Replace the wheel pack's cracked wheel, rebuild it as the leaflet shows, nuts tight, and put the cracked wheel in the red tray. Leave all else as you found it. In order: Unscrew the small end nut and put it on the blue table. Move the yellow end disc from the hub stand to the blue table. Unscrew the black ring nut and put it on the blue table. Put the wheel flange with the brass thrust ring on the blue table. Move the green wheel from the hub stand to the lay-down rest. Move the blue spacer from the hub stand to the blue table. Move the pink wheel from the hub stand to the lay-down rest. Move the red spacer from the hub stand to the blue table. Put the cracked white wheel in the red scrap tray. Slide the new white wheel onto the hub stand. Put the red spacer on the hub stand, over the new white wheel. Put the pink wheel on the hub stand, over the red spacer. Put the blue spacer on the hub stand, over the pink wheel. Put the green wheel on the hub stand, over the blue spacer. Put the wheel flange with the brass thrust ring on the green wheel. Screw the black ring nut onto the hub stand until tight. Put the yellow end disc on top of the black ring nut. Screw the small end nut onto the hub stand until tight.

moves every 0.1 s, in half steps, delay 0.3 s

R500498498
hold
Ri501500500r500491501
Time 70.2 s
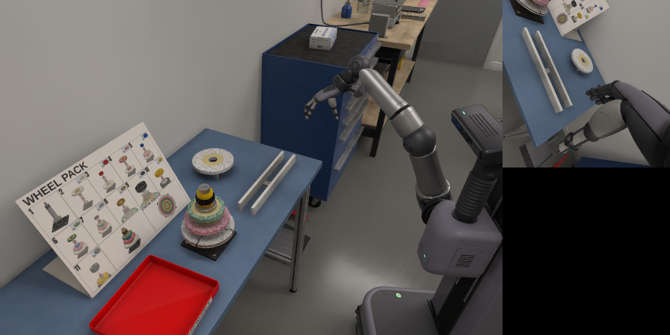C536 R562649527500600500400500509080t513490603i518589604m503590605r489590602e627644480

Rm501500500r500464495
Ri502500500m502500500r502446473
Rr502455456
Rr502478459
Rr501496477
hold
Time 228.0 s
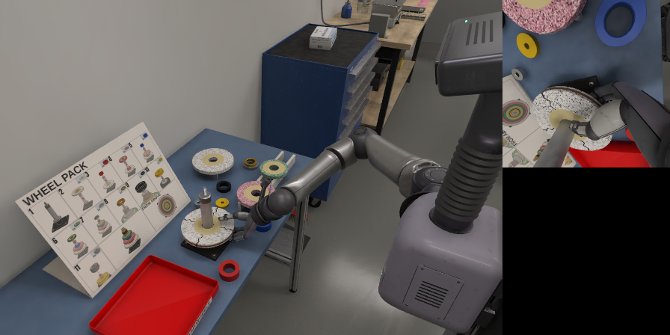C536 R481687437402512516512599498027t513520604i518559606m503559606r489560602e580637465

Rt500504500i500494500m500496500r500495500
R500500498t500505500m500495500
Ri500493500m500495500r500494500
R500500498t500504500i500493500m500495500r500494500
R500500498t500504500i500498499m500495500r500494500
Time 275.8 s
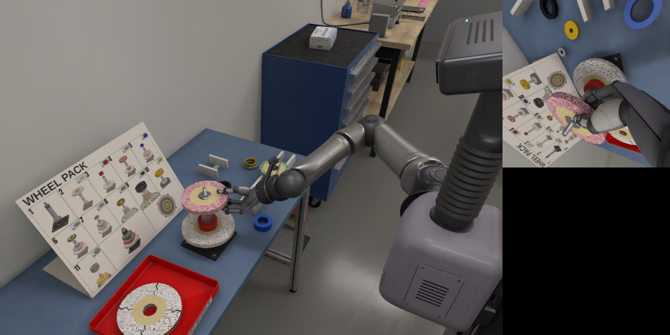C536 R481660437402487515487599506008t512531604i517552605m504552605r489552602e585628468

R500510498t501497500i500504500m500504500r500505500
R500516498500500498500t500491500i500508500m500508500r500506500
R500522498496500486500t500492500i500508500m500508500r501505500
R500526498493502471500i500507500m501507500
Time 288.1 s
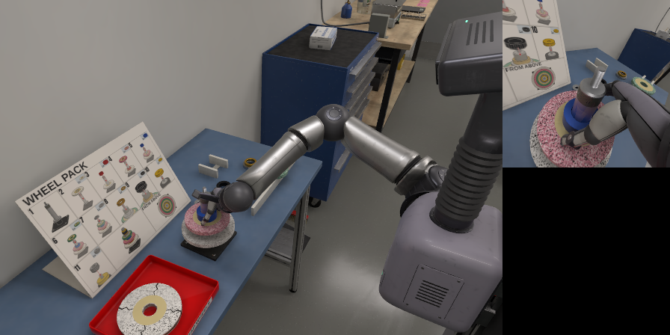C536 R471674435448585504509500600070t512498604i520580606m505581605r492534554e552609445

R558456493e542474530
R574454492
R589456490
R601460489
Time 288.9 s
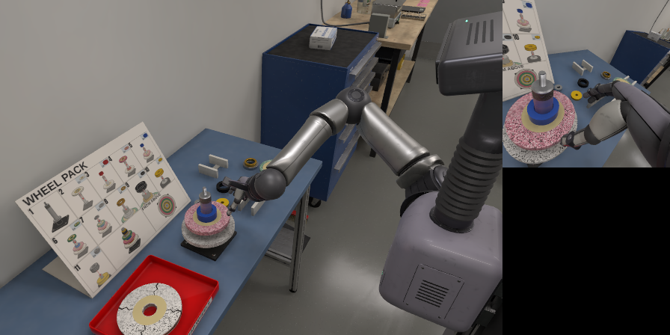C536 R493662433447585504509500600069t512498604i520580606m505580605r492534556e567600454

hold
R500500498
hold
hold
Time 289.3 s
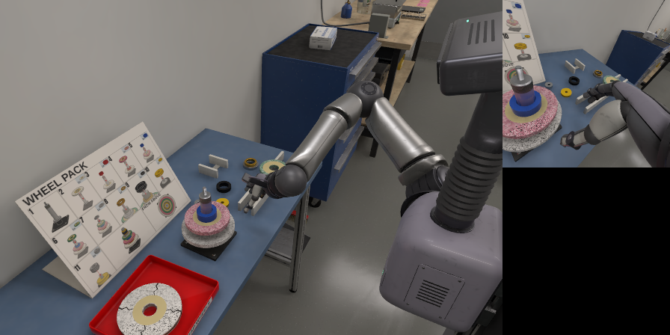C536 R500660433448585504509500600069t512498604i520580606m505580605r492534556e571599455

R498498498500498500500
R488498501500494502500
R476496505500488504500
R465494510499480506500
R451490516501472508500e514516515
R442484521503466510500e518520518
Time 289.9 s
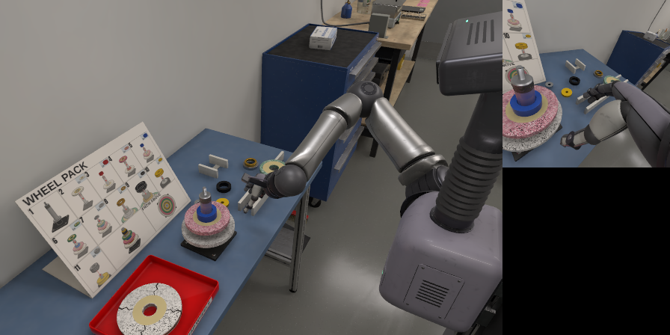C536 R498660433447585503506500600069t512498604i520580606m505580605r492534556e572599456

R433478530507458511500e520520518
R428472538516452514500e527522521
R429466550526446515500e531520521
R433462562536440516500e535524522
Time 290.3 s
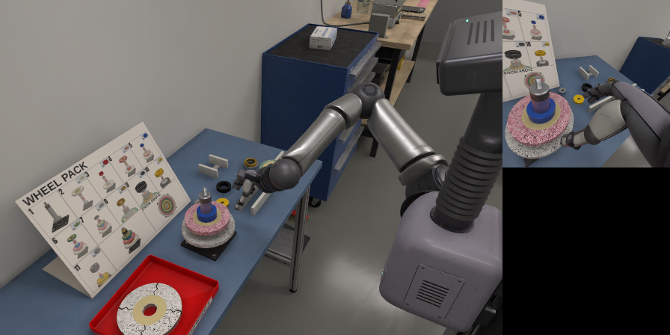C536 R489658436443582494489499599069t512498604i520580606m505580605r492534556e575602459

R442458573548436517500e539528524
R453460586560434515500e543532525
R471464596574434514500e545532523
R487472602584436511500e547534521
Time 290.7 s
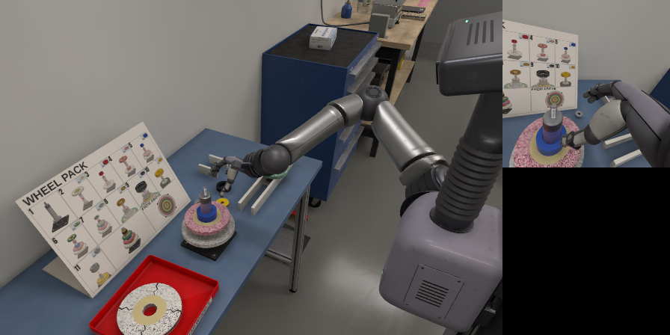C536 R476652446440579487456481588069t512498604i520580606m505580605r492534556e580606462

R506484604587438508500e548534519
R524494602585440506500e548534517
R539508596577444503500
R554520586562448497500
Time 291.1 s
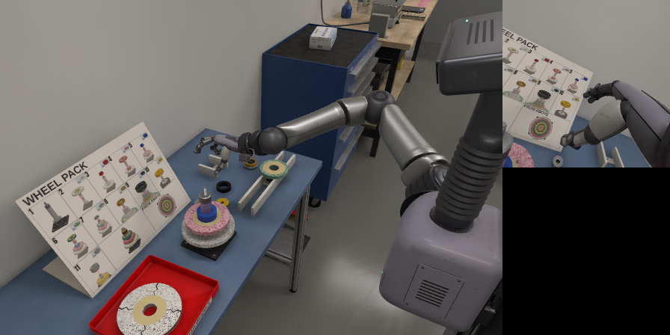C536 R471646464437578498430445546069t512498604i520580606m505580605r492534556e588611466

R569528573541452491500
R579536561521456486500e539530508
R592542550500462478500e537528506
R602548545484468468500e534524502
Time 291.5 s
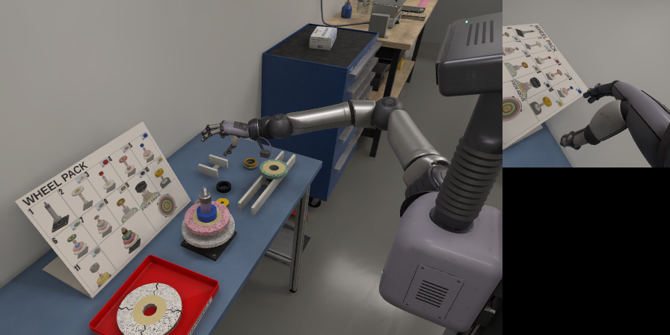C536 R478648482435575511424435492069t512498604i520580606m505580605r492534556e597617468

R611548538473476459500e530516501
R616548533466486451500e526516501
R622546530462494448500e524516501
R622542529462500446500e522514500
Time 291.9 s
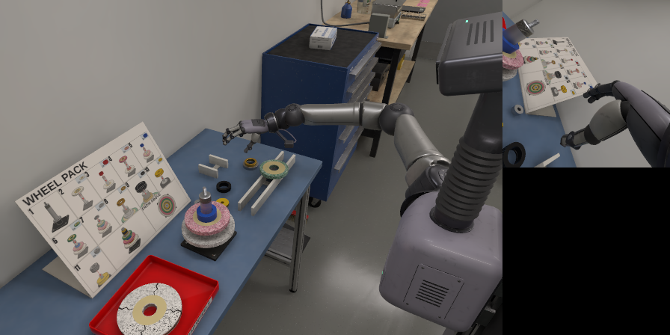C536 R495656491445584496420447473069t512498604i520580605m505580605r492534556e603621469

R620536525464504446500e518512500
R613530519468506447500e516506498
R600522515473508453500e516508498
R588516512475510459500e512506499
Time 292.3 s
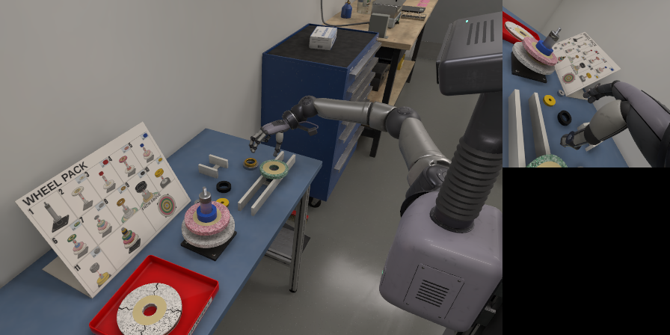C536 R518665497475593474407469480069t512498604i520580605m505580605r492534556e608624469

R573512508480510464500e510506499
R557506506485508474500
R536504502490504481500
R520500500
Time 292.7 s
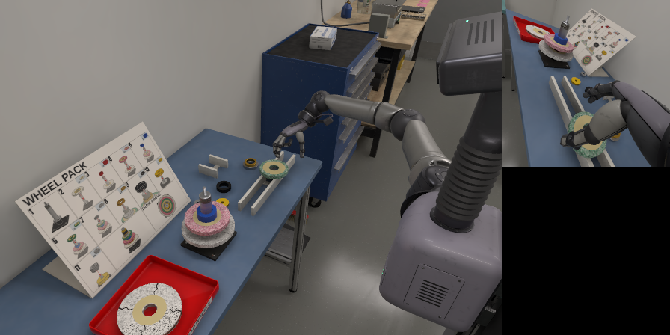C536 R537670500499591459401494488069t512498604i520580605m505580605r492534556e611625469

hold
hold
hold
B501500500
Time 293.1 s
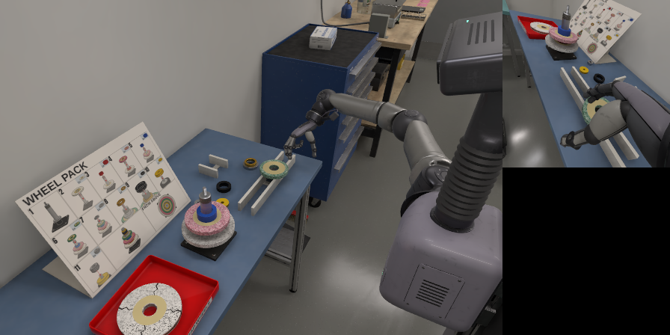C536 R544671500508588454401504491069t512498604i520580605m505580605r492534556e611625469

B509500500
B524501500
B539501499
B547501499
B546501500
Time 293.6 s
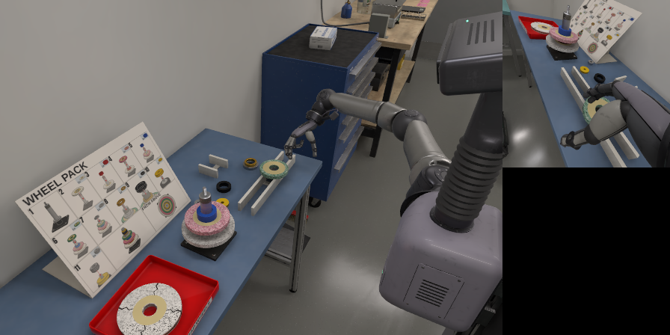C536 R543670501508588454400504491069t512498604i520580605m505580605r492534556e607625471

B538501500
B523500500
hold
hold
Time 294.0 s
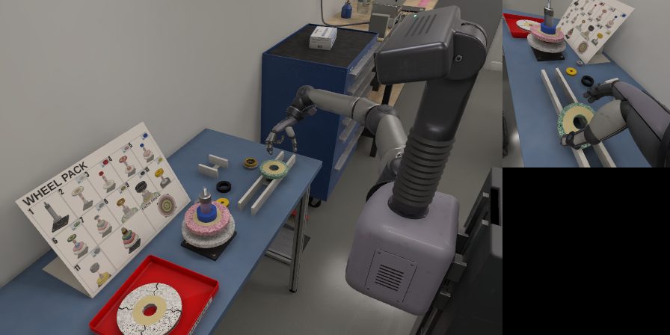C536 R524671511508588453401505491069t512498604i520580605m505580605r492534556e590625479

hold
hold
hold
hold
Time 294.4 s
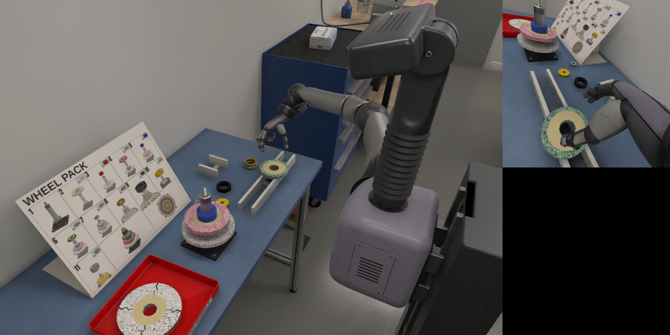C536 R522670512508588454400504491069t512498604i520580605m505580605r492534556e589625480

hold
hold
Rt500497500i500504499m500502500
Rt500488498i500514495m500509498r500501511
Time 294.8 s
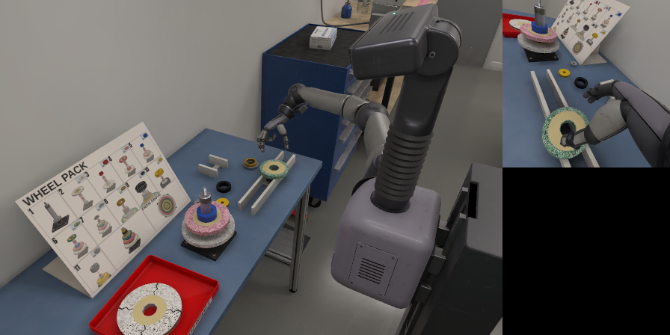C536 R522671512508588454401504491069t512498604i520580605m505580605r492534556e589625480

Rt500478492i499524489m499520493r498517533
Rt500476487i498525486m498525489r496555539
Rt499482487i498518488m498519490r496571523
Rm499513491r500557503
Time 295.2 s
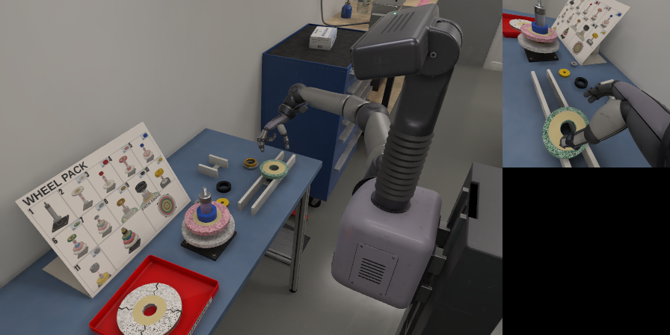C536 R522671512508588454401504491080t512491604i520588603m505585604r492533561e589625480

Rt500496495
Rt501498498r502513493
R500502498t501501501i500497503m500497503r501501501
R499526494t501504504i500495504m500495504r500498503
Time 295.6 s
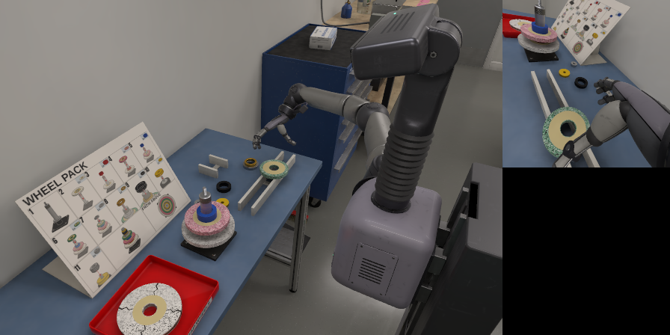C536 R522671512508588454401504491080t512470590i518610590m503608593r488601593e589625480

R501554490t500504504i500495504m500495504r500496504
R502578486t500504504i500495504m500495504r500497503
R502588486i500495504
R500582484t500502502
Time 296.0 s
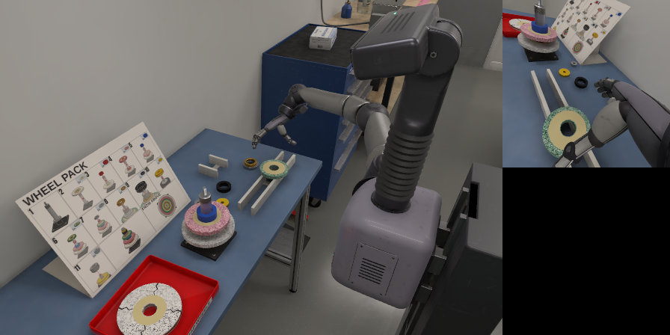C536 R522673512508588454401504491080t513471592i517607592m503607594r490605593e589626480

R500572484t500503502
R501544488t500501500i500498501m500498501
R501520492i501500500m500499500
Rt500501500
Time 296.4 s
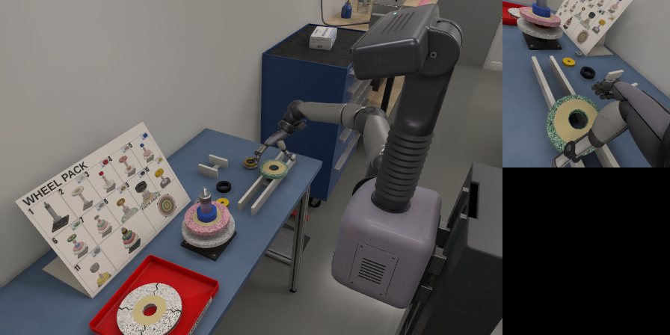C536 R522689509508588453401504491080t513475595i517602597m503603597r490603595e588630481

Ri500501500m500501500
R500498498
Rt500501501i500496502m500497502r500496503
Rt500509506i500488507m500488507r500487507
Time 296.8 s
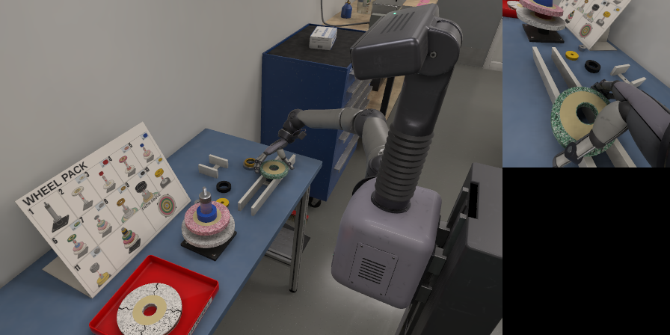C536 R522693508508588454401504491080t513477596i518602597m503602598r490603595e588631481

Rt500512507i500487507m500487507r500487507
Ri500491505m500489505r500494503
R502500498t500505501i499495501m500502498r500498501
Rt501512503i499491502m500501498
Rt501520505i499487504m500498499
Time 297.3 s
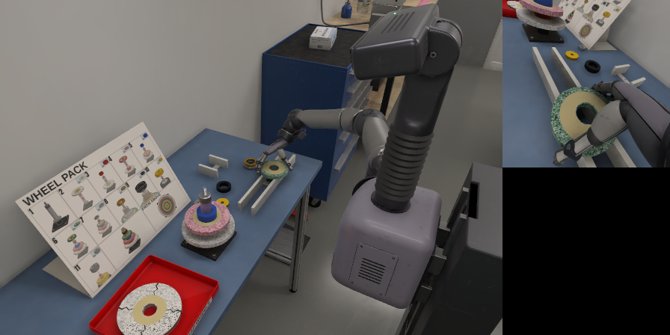C536 R522693508508588454400504491080t512481599i518597601m503592604r490591601e588630481

Ri499487504
Rt500517504i499484505m500493502r500496501
hold
Rt499517504
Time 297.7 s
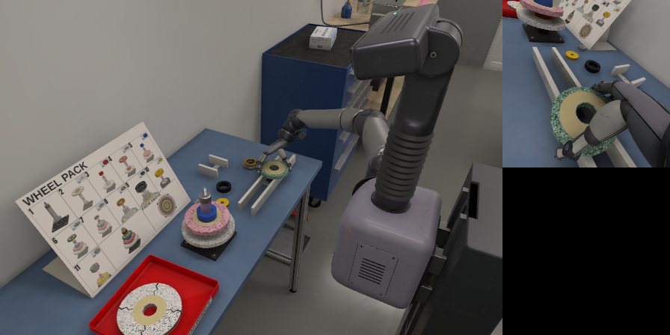C536 R522693508508588454400504491080t513486601i518595600m503593602r490592601e588631481

R500498498r500494502
R500496498
R500492500494500499500
R500488500490502497500
R498482500490502497500
R498474498494500499500
R500456498t498517504r501496501
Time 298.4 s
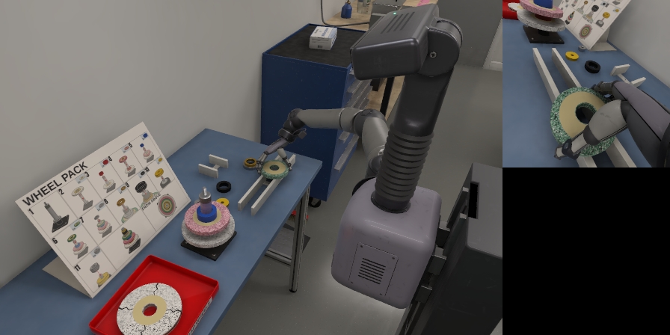C536 R522692508508587451401504491080t513485601i518594601m503592603r489589602e587631481

R497434494
R483420472
R464414446
R444422418
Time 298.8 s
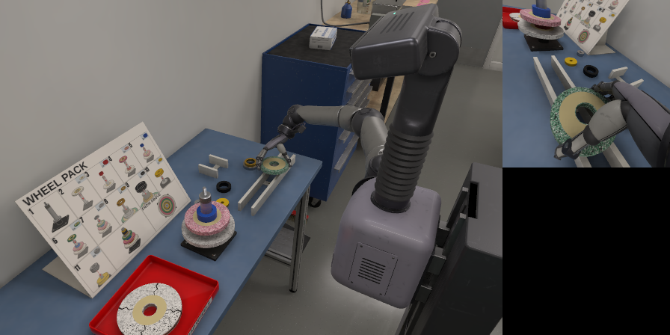C536 R522685508509585448401505491080t513484601i518594601m503592603r489589602e587629481

R432430399
R427438389t497517503
R425440388e496490500
R423440388e482488502
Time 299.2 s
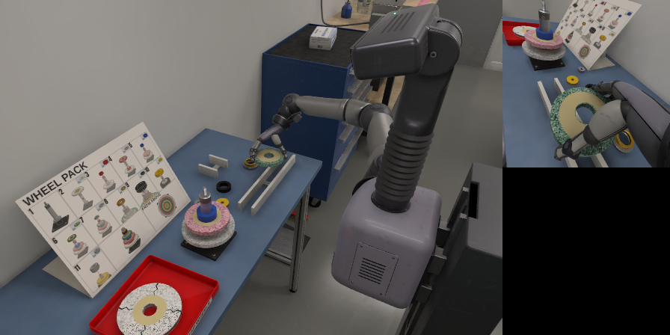C536 R513671496509585449401505491080t513484601i518594601m503592603r489589602e592625480

R423440388e470484503
R423440388
R425442388
R425446386
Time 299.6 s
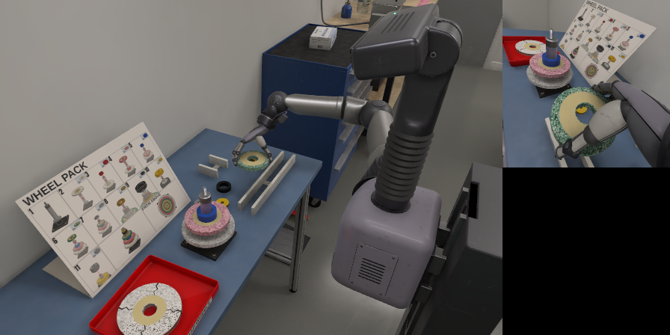C536 R499661476509585449401505491080t513485601i518594601m503592603r489590602e589623480

R423450384t498514503m501493501r501494502
R421462384
R423474384e418468487
R432486399e426480486
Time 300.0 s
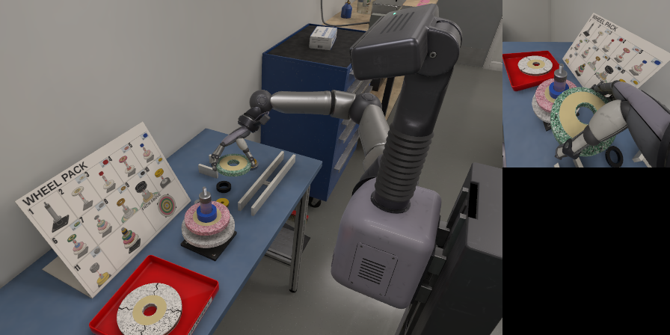C536 R486651455509585449401505491080t513485601i518594601m503592603r489590602e579616480

R446490417
R468494451
R485496477
hold
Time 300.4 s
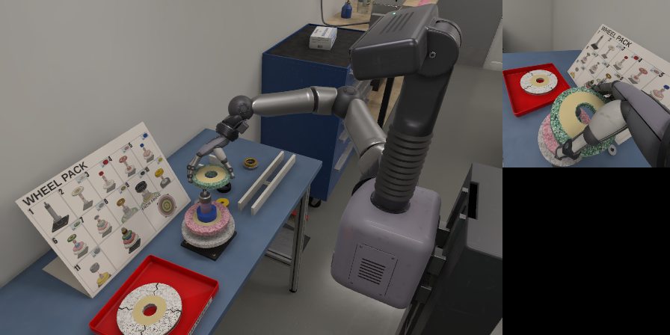C536 R473648437509585448401505491080t513485601i518594601m503592603r489589602e565611478

hold
R500512498
R500528496t497514503i498485505
R500540496
